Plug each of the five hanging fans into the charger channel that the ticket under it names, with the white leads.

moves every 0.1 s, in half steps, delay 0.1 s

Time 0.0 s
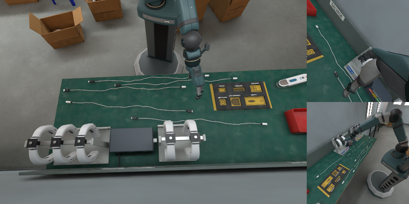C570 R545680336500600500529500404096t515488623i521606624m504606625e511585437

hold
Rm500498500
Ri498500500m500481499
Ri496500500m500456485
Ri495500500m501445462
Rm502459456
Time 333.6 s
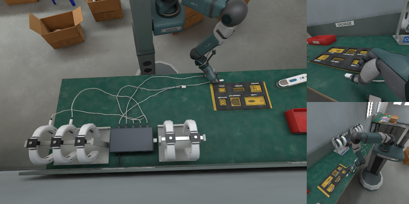C570 R601738376574567502503500400015t515525625i515568626m507543574e576620388

hold
hold
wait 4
R504502501t500511500i500489500
R511506501500498500500t501510498i501490498m500500499
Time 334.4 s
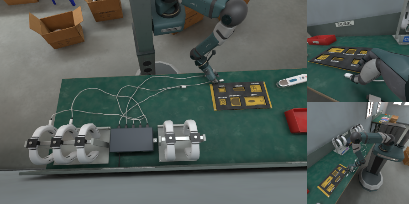C570 R601738376574567502503500400015t515526625i515568626m507543574e576620388

R515508502t500504500i500495500m500500501
R515508502500498500500t500504500i500496500
R513506502500498500500t500501501
R513506502500496500500t500503500
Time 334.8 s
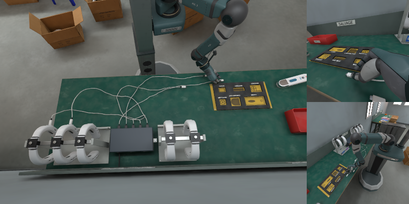C570 R603740376574567503504500400004t515533624i516560626m507543574e577621389

R515508502t501513496i502486495m500500498
R513508500500498500500t500502500i500499500m500501500
R506508500i500503501
R502510499
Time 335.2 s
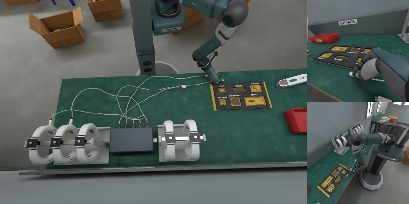C570 R606741377574567505506500400000t516539624i516553625m507543574e578623390

R500510500
R501510502t500499500
R500506508500498500500
R498504515500496500500t499499500
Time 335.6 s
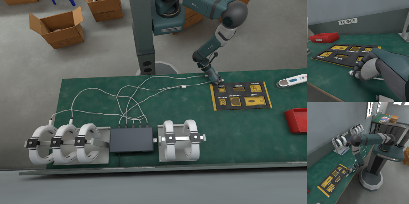C570 R607743377574567505506500400000t516538624i516557626m507544575e578624390

R500502519
R498500520500496500500t499493500i499504499
R492490515t499489500i498510498
R487480506500500500500t500490500i498512498
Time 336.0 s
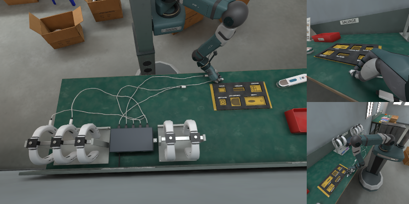C570 R606743380574567506508500400001t515536624i516559626m507544575e579625391

R485472498500502500500i499508500
R485472498500502500500i500502501
R490484501500502500500i500498501
R498494501
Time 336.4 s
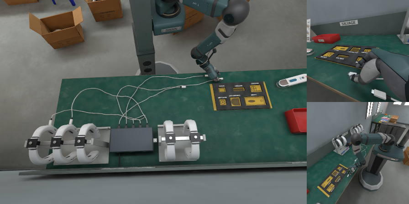C570 R603738381574567505507500400016t515526624i515570625m507544575e578620390

hold
R500500500i500499500
R500502500
R505514496
R513526494
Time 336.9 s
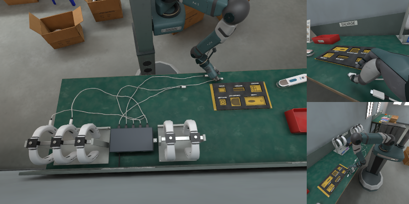C570 R603738381574567505507500400015t515526624i515568625m507544575e578621390

R515530493500498500500
R511528496
R506520498
R502516499
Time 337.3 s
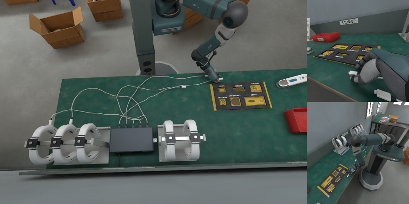C570 R606744380574567506508500400015t515526624i515568625m507544575e579626390

hold
Rt499505500i500495500
hold
Ri500495500
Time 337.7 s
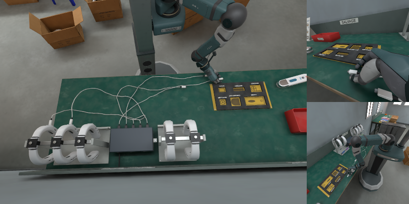C570 R606745379574567505508499400013t517527625i516566626m507544575e579627390

Rt498505500i500494500
Rt498505500i500493500
Rt498505500i500492500
Rt499506500i501490499
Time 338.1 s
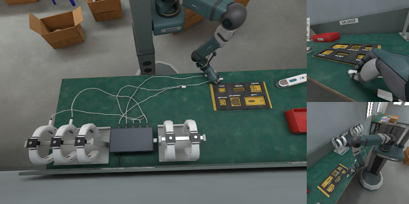C570 R606745379575566505508499400007t516532625i516563627m507544575e579627390

Rt499506500i501489499
Rt499506499i501490498
Rt499508497i501488496m500499499
Rt500514494i503481492m500500497
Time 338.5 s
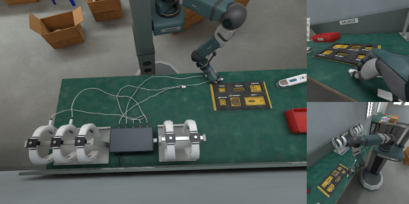C570 R606745379575566505508499400002t517535625i516559627m507544575e579627390

Rt501521491i504475489
Ri504477490m500500497
Rm500500497
Ri504478491m500500497
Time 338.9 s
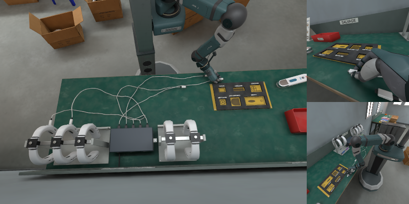C570 R606745379575566505508499400000t517535624i516557626m507544571e579627390

hold
Rt501520493m500500497
hold
R498500501
R498492501m500500497
R500478500
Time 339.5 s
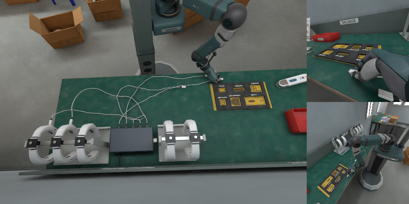C570 R606745379574567505508499400001t516535624i516557626m507544567e579627390

R500466500t500515495i503484494m500500497
R495458497500502500500t500510497i502489496m500501498
R485456492500504500500
R462462478500512500500
